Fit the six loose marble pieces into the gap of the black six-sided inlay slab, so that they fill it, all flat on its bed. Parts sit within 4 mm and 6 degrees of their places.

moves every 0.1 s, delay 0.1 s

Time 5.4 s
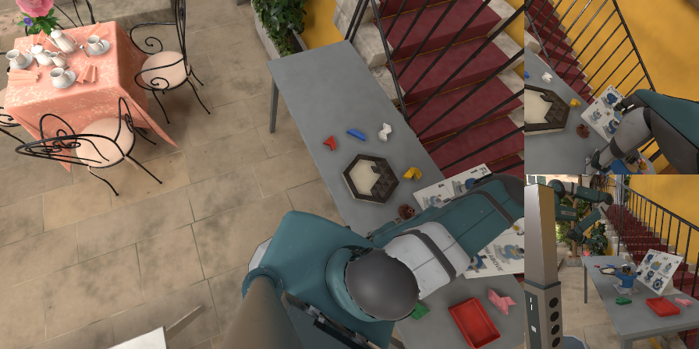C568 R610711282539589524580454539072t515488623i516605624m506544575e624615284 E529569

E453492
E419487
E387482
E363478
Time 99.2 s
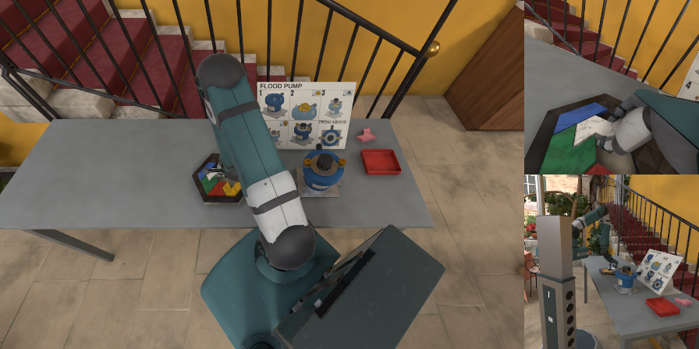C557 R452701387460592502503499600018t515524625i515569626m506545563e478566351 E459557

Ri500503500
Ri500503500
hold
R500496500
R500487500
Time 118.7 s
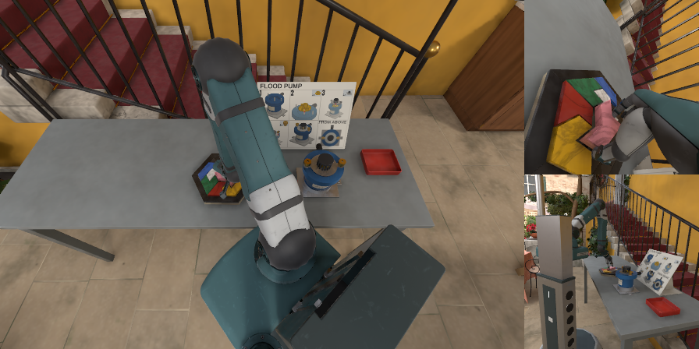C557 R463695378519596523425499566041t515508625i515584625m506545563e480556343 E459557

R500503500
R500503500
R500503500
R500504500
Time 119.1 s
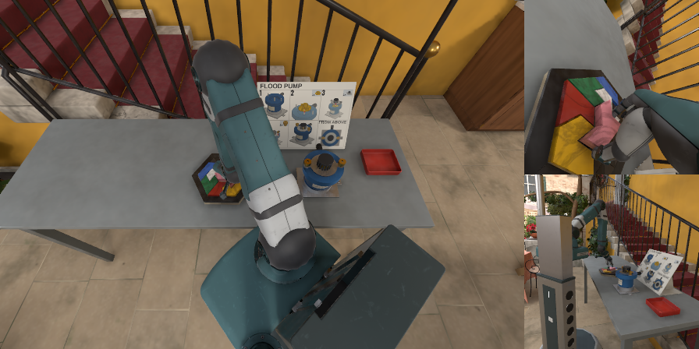C557 R463696378519596523425499566041t515508625i515584625m506545563e480557344 E459557

R500504500
R499504500
R499504500
hold
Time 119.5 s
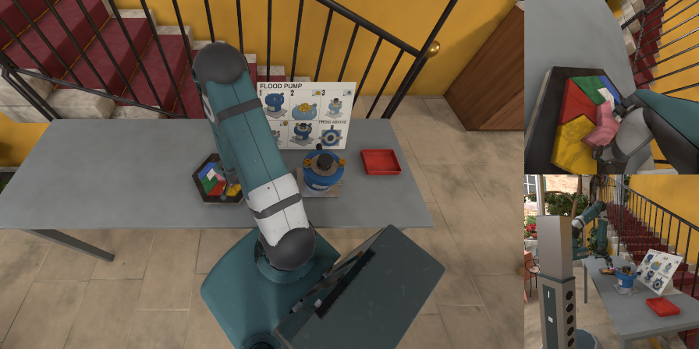C557 R463698378519596523425499566041t514508625i515584625m506545563e479559345 E459557

R500501499
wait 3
R500501499500500500500
hold
hold
R500502499t501507500i500493500
Rt501500500i500499500
Rt500498500i500502500
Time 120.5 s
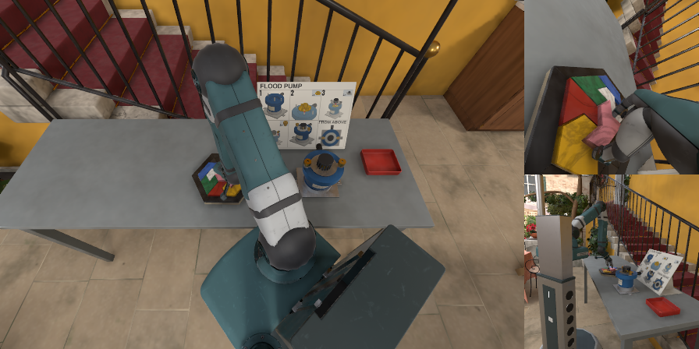C557 R463698378519596522425499566041t514508624i515584625m506545563e479559346 E459557

Rt500495500i500504500
Ri500504500
Rt500496500
Rt501496500i501502500
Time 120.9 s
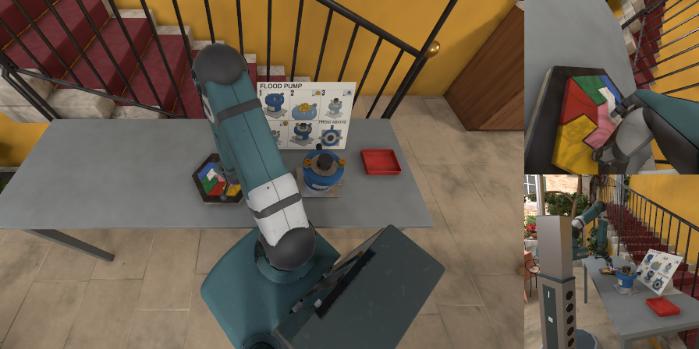C557 R463698378519596523425499566046t513506624i515588625m506545563e479559346 E459557

Rt501496500i501502500
R500497499t501496500
R500489499
R500481500t501500500i500501500m500499503
R500478500m500499506
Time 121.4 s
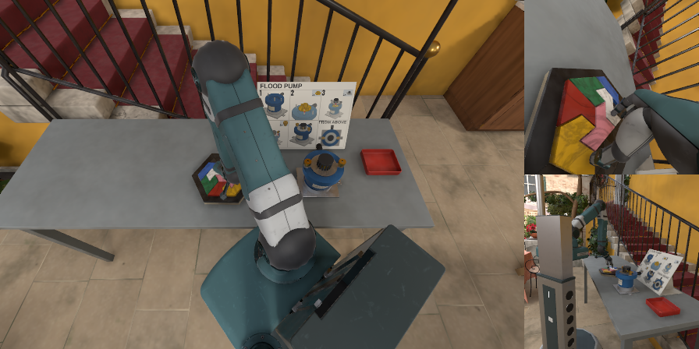C557 R463696378519596523425499566051t514502624i516590625m506545563e480557344 E459557

R500484500i499500500m500500506
R500492500t500501500m500500506
Rm500500505
hold
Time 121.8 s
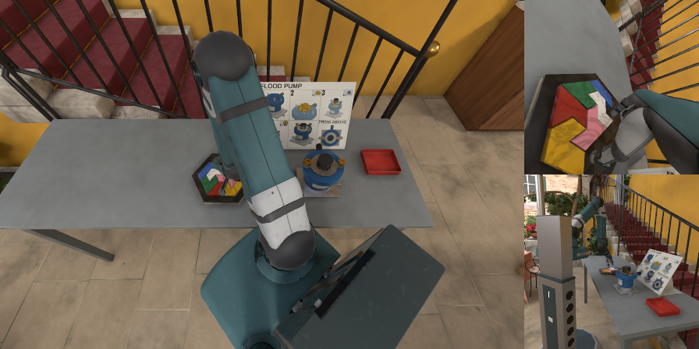C557 R463690378519596523425499566049t515503624i515591625m506544571e482551339 E459557

Rm500500502
R500495500499501501500t500491500i500509500
R501487499498502501500m500500501
R502476498497504502500
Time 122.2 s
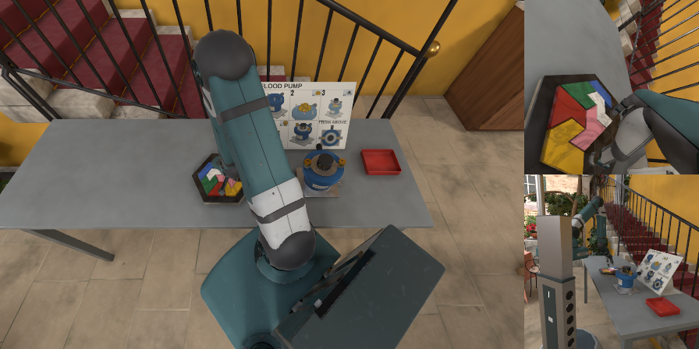C557 R463689378519596522426499567057t515498625i515596626m506544574e483551339 E459557

R502468497497506503500
R502463497496507504500
R503462497496507503500
R503466497496506503500
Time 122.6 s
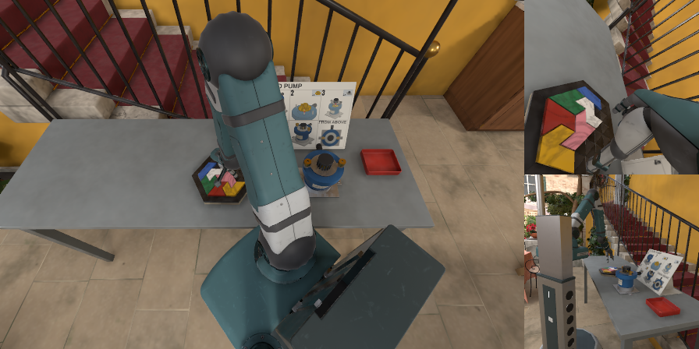C557 R463675376516598515432500573063t515494624i515600625m506544574e489541328 E459557

R502473498497505502500
R501483499498503502500
R501492500
hold
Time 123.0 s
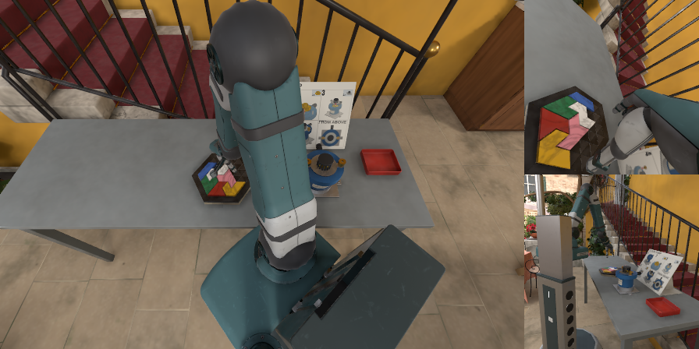C557 R464665375514598511436500577063t515494624i515600625m506544574e495533316 E459557

R500500500500500500500
hold
hold
hold
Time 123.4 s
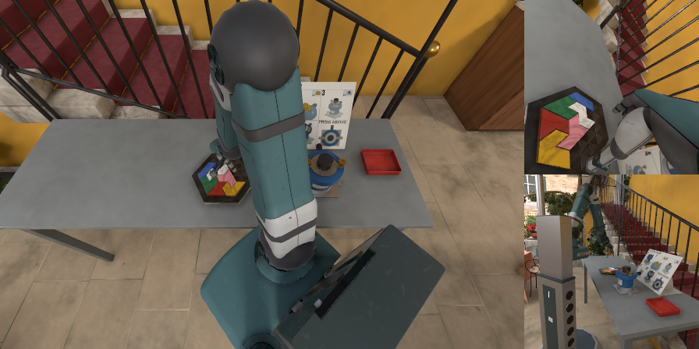C557 R464665375514598511436500577063t515494624i515600625m506544574e495533315 E459557

hold
hold
hold
hold
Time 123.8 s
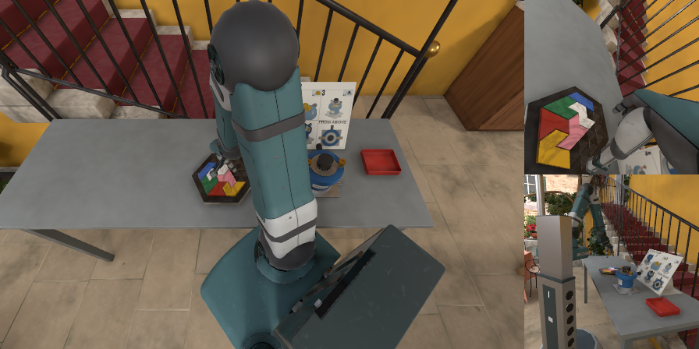C557 R464665375514598511436500577063t515494624i515600625m506544574e495533315 E459557

done
